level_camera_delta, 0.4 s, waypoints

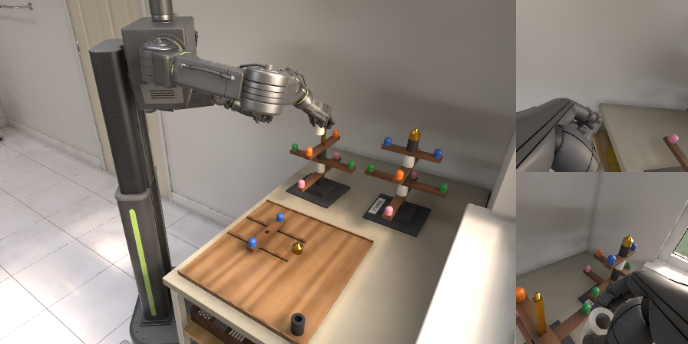R 201 439 1097, 12 89 43, 96 0 -28, 22, tips 13 19 104, 20 52 105, 5 56 105, -9 35 47, -18 35 43. L 22 542 1415, 65 51 -57, -58 -15 -80, 81, tips 13 10 103, 18 -89 104, 3 -90 105, -11 -90 102, -24 -88 86. Base. Camera 742, 0 49 87, 100 1 0

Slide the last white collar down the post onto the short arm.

R519469550501499499485t500515496i499494498m500490496r500501499l500500500 L500500501
